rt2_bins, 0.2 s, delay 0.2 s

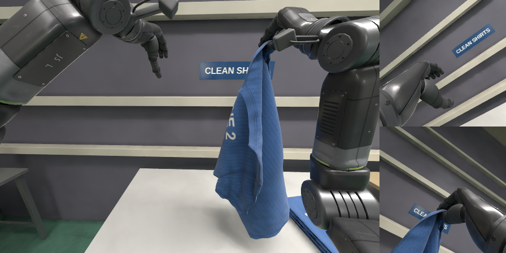R 543 -187 827, 95 16 -26, 25 4 97, 0, tips 14 41 124, 22 50 125, 4 49 126, -12 47 122, -28 49 109. L 543 113 781, 70 -10 -71, -71 6 -71, 73, tips 15 -3 124, 21 -91 125, 4 -91 125, -12 -91 121, -28 -91 108. Base. Head 3 17. Camera 87 2 722, 95 5 -30, 5 -100 0

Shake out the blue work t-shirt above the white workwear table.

0 130 135 137 128 128 128 255 128 128 128 128 128 128 128 128 128 128 128 128 128 128 128 116 147 119 110 132 110 61 128 128 128 128 128 128 128 128 128 128 128 128 128 128 128 128 128 128 128 128
